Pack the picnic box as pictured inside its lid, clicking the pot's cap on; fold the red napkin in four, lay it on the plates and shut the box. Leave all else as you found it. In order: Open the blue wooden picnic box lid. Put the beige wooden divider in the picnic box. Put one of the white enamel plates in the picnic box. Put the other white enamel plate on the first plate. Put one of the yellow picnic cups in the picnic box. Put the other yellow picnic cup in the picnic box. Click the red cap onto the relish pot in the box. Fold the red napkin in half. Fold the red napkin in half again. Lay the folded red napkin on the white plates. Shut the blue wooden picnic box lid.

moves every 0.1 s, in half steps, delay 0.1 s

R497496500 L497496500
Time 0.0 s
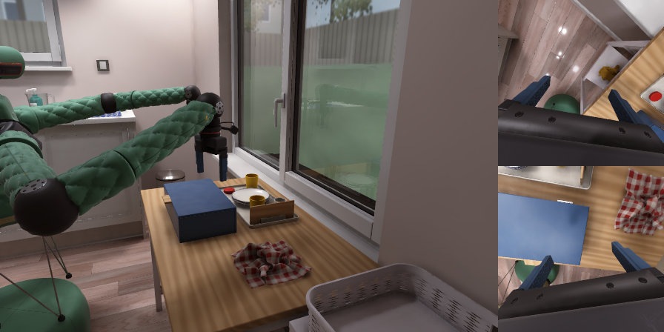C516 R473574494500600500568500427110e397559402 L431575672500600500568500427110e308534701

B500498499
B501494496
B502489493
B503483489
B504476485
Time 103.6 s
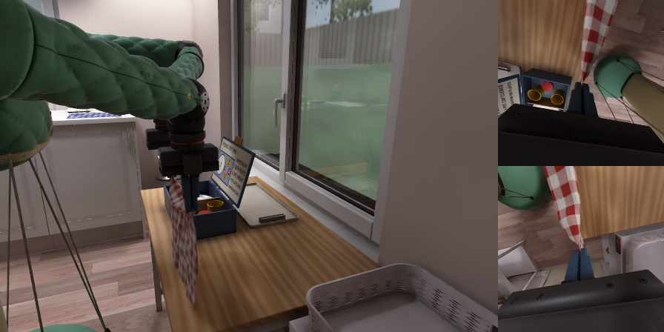C516 R473562402501600500593500537002e422476290 L450562458501600500407501462002e441477580

R497498500
hold
hold
hold
hold
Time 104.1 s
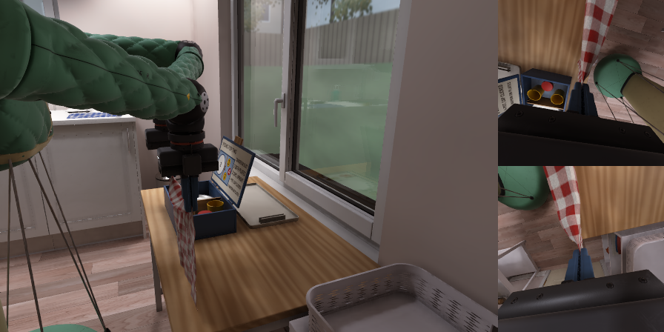C516 R473562402501600500593499537002e422476290 L450562458501600500407501463002e441477580

hold
hold
hold
hold
hold
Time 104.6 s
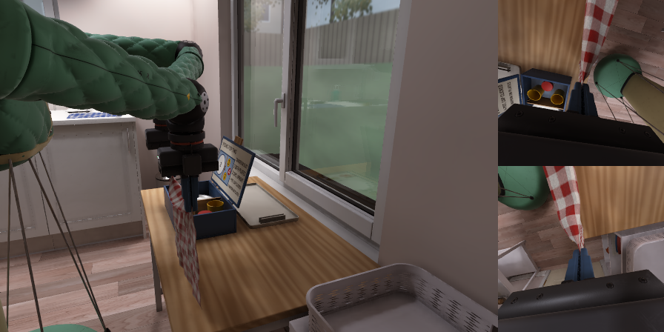C516 R473562402501600500593499537002e422476290 L450562458501600500407501463002e441477580

hold
hold
hold
hold
hold
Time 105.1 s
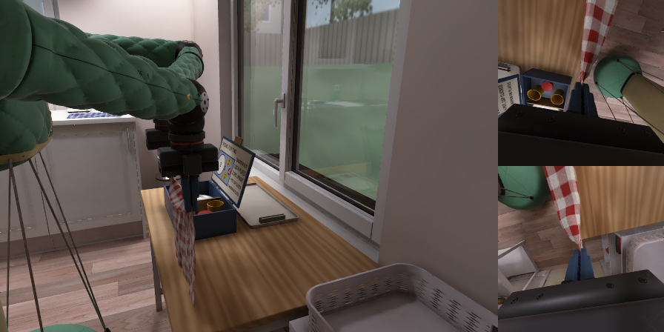C516 R473562402501600500593499537002e422476290 L450562458501600500407501463002e441477580

hold
hold
hold
hold
hold
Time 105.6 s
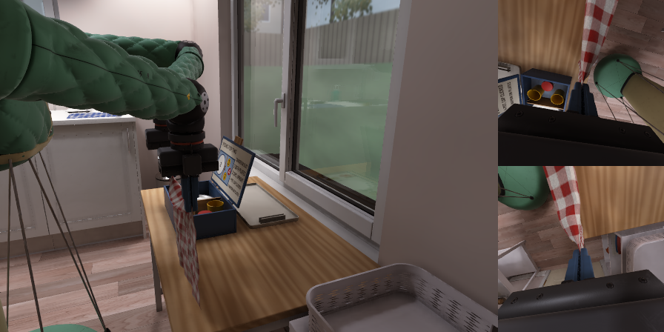C516 R473562402501600500593499537002e422476290 L450562458501600500407501463002e441477580

hold
hold
R514506508 L514506508
R534518517 L534518517
R559532527 L561532529
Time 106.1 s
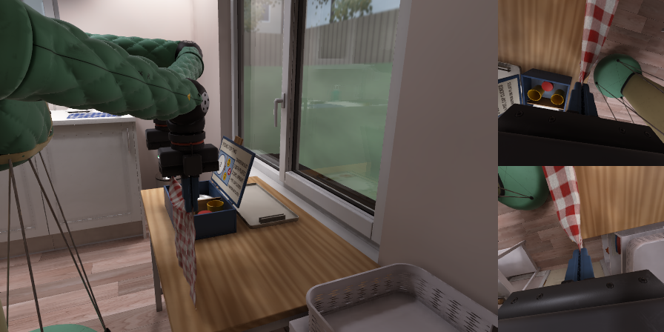C516 R475563403501600500593499537002e426476292 L452563458501600500407501463002e441478581

R578540536 L578542536
R585546536e577508557 L585548536e495528507
R585550536e576508562 L585550536e500526497
R582554534e572512561 L579554534
R576560532 L574562533
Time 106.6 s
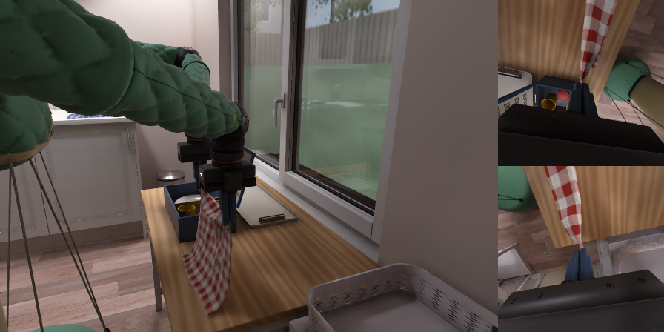C516 R495575411500600500593500537002e444478306 L473575467500600500407500463002e439484583

R573568532 L573570532
R568572532 L570572530
R568574529 L566574528
R565570526e553532567 L565570526e507542473
R551554522 L550556523e506536475
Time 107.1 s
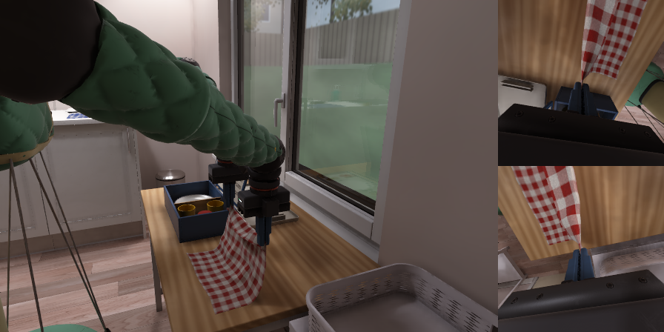C516 R515594419500600500593500537002e458486321 L492595475500600500407500463002e439496580

R534534514 L534534517
R516516509 L516516509
hold
hold
hold
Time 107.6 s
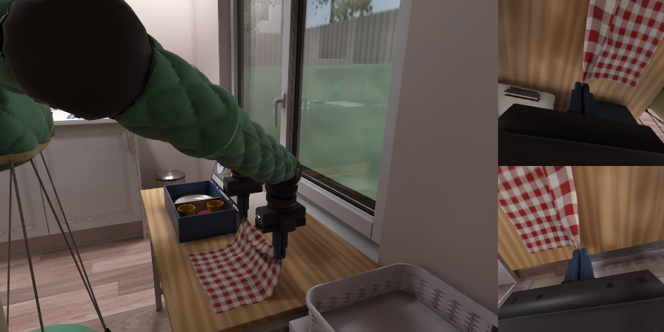C516 R521601422501600500593499537002e461488326 L498602478500600500407501463002e439498579

hold
hold
L497498500
R496498499 L493498500
R479502492 L476504493
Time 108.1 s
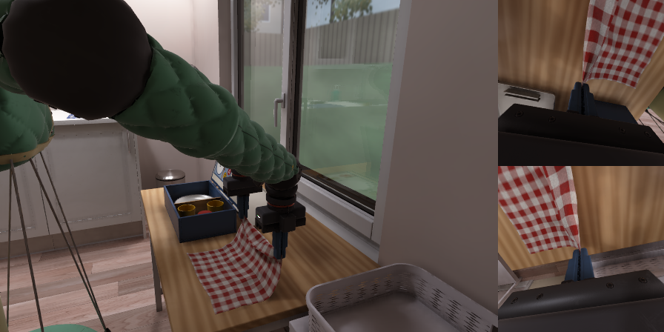C516 R521601422501600500593499537002e461488326 L498602478501600500407501462002e439499579

R460512484 L456512483
R434524472 L431522473e500520490
R413536463500498500500 L414530466
R410542461 L411540463
R416548462499496502500e476518475 L410550465500498503500
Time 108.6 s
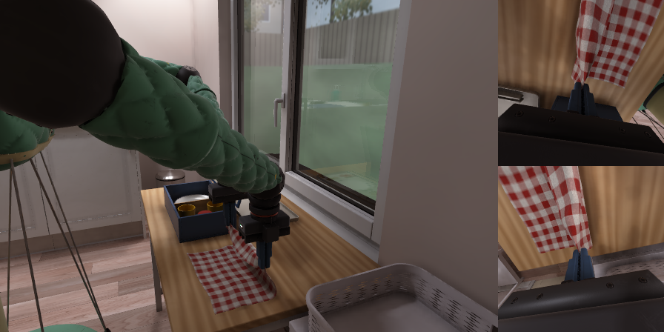C516 R507608415501600500593499538002e453490317 L484607471501600500407501462002e438503578

R428550471e485518487 L419552469
R439550476499496502500e490518493 L433552474498496503500
R454546482 L451546482
R474538489 L471538492
R486534495 L486534495
